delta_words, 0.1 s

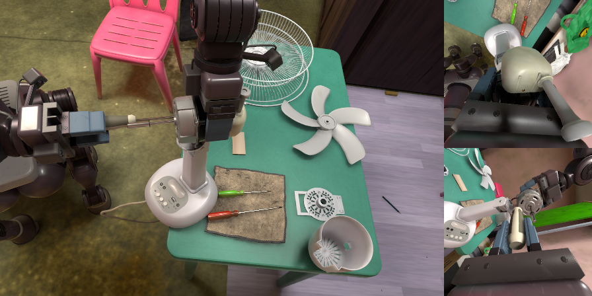R -165 419 276, 97 5 23, 7 -99 -9, 25. L 21 393 295, -2 97 -23, 24 -21 -95, 74. Camera 1447, 9 86 51, 99 -10 0

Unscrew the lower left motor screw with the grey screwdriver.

R right 4 up 5 tipnear 31 ccw 1 tipright 8 close 25 L left 5 up 3 near 2 ccw 1 tipleft 2 close 9
